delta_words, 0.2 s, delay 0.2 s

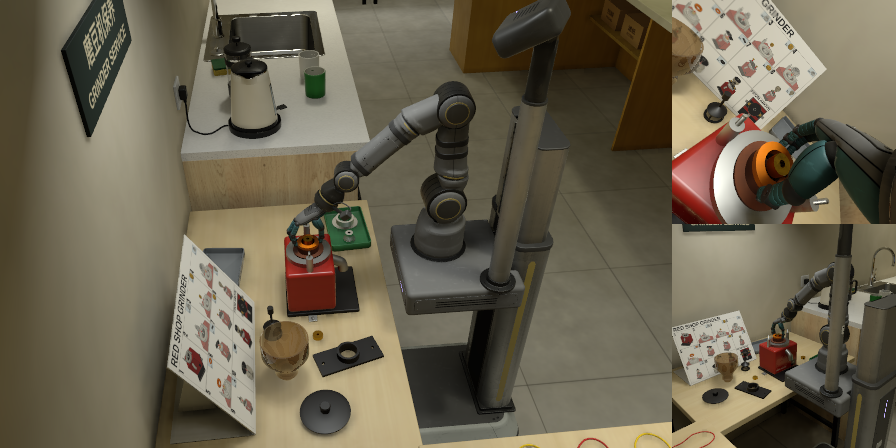R -89 1057 1264, 0 100 0, -100 0 -9, 51, tips 13 7 104, 20 70 105, 5 70 105. Base. Camera 1252, -1 62 78, 100 1 0

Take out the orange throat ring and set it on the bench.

R up 18 close 15t501516498i499491499m500491498 B500500500
